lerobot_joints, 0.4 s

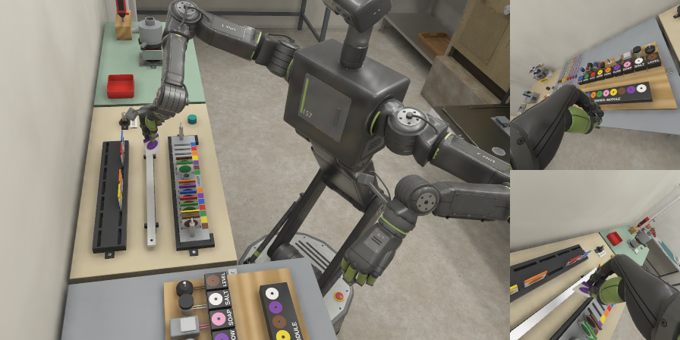R joints 114 45 -122 105 -98 105 -32, 453 -329 163, 0 -3 -100, -7 -100 3, 0, tips 14 40 124, 24 53 126, 6 55 125, -10 42 56, -22 42 52. L joints 72 96 -62 132 -105 66 -140, 382 363 206, 1 0 -100, -100 0 -1, 0, tips 15 -42 124, 24 -50 125, 6 -50 125, -10 -42 60, -22 -40 55. Torso joints 445. Base. Camera 920 558 947, -53 -51 -67, -75 66 9
{"right_j1.pos": 113.8, "right_j2.pos": 45.1, "right_j3.pos": -121.5, "right_j4.pos": 105.1, "right_j5.pos": -97.9, "right_j6.pos": 105.4, "right_j7.pos": -32.2, "right_grip.pos": 0, "right_thumb_x.pos": 14.2, "right_thumb_y.pos": 39.7, "right_thumb_z.pos": 124.5, "right_index_x.pos": 23.6, "right_index_y.pos": 53.1, "right_index_z.pos": 126.0, "right_middle_x.pos": 5.8, "right_middle_y.pos": 54.9, "right_middle_z.pos": 125.0, "right_ring_x.pos": -10.0, "right_ring_y.pos": 41.7, "right_ring_z.pos": 56.5, "right_little_x.pos": -21.8, "right_little_y.pos": 41.9, "right_little_z.pos": 51.7, "left_j1.pos": 72.2, "left_j2.pos": 95.6, "left_j3.pos": -62.4, "left_j4.pos": 131.6, "left_j5.pos": -105.4, "left_j6.pos": 66.5, "left_j7.pos": -139.5, "left_grip.pos": 0, "left_thumb_x.pos": 14.9, "left_thumb_y.pos": -41.9, "left_thumb_z.pos": 124.1, "left_index_x.pos": 24.2, "left_index_y.pos": -50.0, "left_index_z.pos": 125.3, "left_middle_x.pos": 5.8, "left_middle_y.pos": -49.9, "left_middle_z.pos": 125.0, "left_ring_x.pos": -9.8, "left_ring_y.pos": -41.5, "left_ring_z.pos": 60.4, "left_little_x.pos": -21.6, "left_little_y.pos": -40.3, "left_little_z.pos": 54.7, "t1.pos": 445.1, "forward.pos": 0.0, "left.pos": 0.0, "turn_left.pos": 0.0}

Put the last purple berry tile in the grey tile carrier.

{"right_j1.pos": 112.5, "right_j2.pos": 46.2, "right_j3.pos": -124.9, "right_j4.pos": 114.5, "right_j5.pos": -81.8, "right_j6.pos": 106.8, "right_j7.pos": 0.9, "right_grip.pos": 0, "right_thumb_x.pos": 15.8, "right_thumb_y.pos": 51.4, "right_thumb_z.pos": 120.6, "right_index_x.pos": 21.9, "right_index_y.pos": 46.1, "right_index_z.pos": 123.7, "right_middle_x.pos": 5.8, "right_middle_y.pos": 49.8, "right_middle_z.pos": 122.5, "right_ring_x.pos": -10.1, "right_ring_y.pos": 41.8, "right_ring_z.pos": 56.5, "right_little_x.pos": -21.4, "right_little_y.pos": 41.8, "right_little_z.pos": 51.6, "left_j1.pos": 72.2, "left_j2.pos": 95.5, "left_j3.pos": -62.4, "left_j4.pos": 131.6, "left_j5.pos": -105.5, "left_j6.pos": 66.5, "left_j7.pos": -139.5, "left_grip.pos": 0, "left_thumb_x.pos": 14.9, "left_thumb_y.pos": -43.7, "left_thumb_z.pos": 122.8, "left_index_x.pos": 23.2, "left_index_y.pos": -49.0, "left_index_z.pos": 125.2, "left_middle_x.pos": 5.6, "left_middle_y.pos": -48.8, "left_middle_z.pos": 124.5, "left_ring_x.pos": -9.8, "left_ring_y.pos": -41.6, "left_ring_z.pos": 60.4, "left_little_x.pos": -21.3, "left_little_y.pos": -40.3, "left_little_z.pos": 54.8, "t1.pos": 445.1, "forward.pos": 0.0, "left.pos": 0.1, "turn_left.pos": 0.0}
